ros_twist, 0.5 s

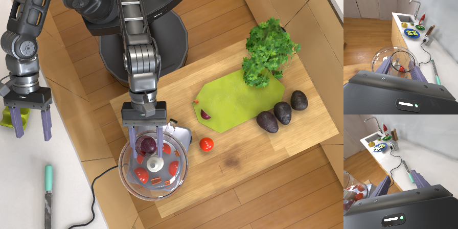R 499 -467 336, 70 -43 -57, -52 -85 0, 70. L 685 -187 371, 75 -33 -58, -40 -92 0, 56. Camera 706 -123 1179, -11 5 -99, 42 91 0

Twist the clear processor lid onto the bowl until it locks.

right_twist: {linear: {x: 0.000, y: 0.000, z: 0.000}, angular: {x: 0.00, y: 0.00, z: 0.00}}
right_gripper: {position: 0.070}
left_twist: {linear: {x: 0.002, y: 0.003, z: -0.008}, angular: {x: 0.00, y: 0.02, z: -0.08}}
left_gripper: {position: 0.047}
